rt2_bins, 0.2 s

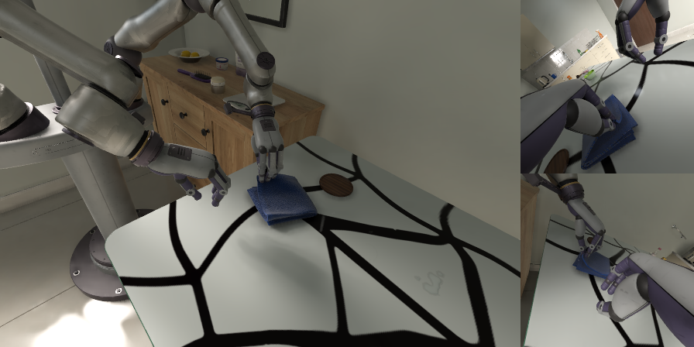R 648 88 95, 5 18 -98, 62 76 17, 22, tips 16 32 137, 24 70 138, 6 71 138, -14 72 134. L 662 260 61, 21 -13 -97, -84 48 -24, 0, tips 16 -45 138, 23 -58 139, 6 -57 139, -12 -52 134. Camera 990 -129 476, -51 59 -63, 71 70 7

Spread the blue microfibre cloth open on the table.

0 128 128 128 128 128 128 200 128 128 128 128 128 128 128 128 128 128 128 128 128 128 128 128 128 128 255 128 128 128 128 128 128 128 128 128 128 128 128
